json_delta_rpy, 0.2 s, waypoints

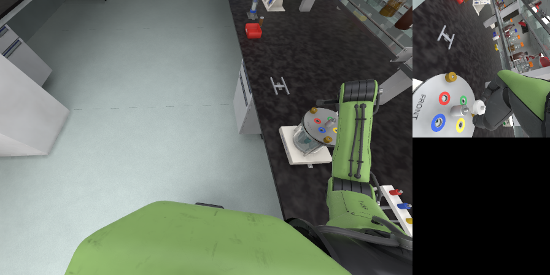R 566 -475 1098, -12 -45 -88, 95 -31 3, 16, tips 14 26 125, 15 68 125, 7 45 63, -10 44 55. Base. Camera 115 9 1589, 48 6 -87, 13 -99 0

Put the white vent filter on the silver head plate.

{"arm": {"position": {"x": 0.0, "y": 0.0, "z": -18.0}, "rotation": {"roll": -0.5, "pitch": 0.3, "yaw": -0.9}, "grip": 0.01, "thumb": {"thumb_x": 1.4, "thumb_y": 20.1, "thumb_z": -5.2}, "index": {"index_x": 3.1, "index_y": -19.9, "index_z": -5.8}, "middle": {"middle_x": 0.0, "middle_y": -0.8, "middle_z": 0.5}, "ring": {"ring_x": 0.0, "ring_y": 0.1, "ring_z": 0.0}}, "base": {"forward": -0.1, "left": 0.0, "turn_left": 0.0}}
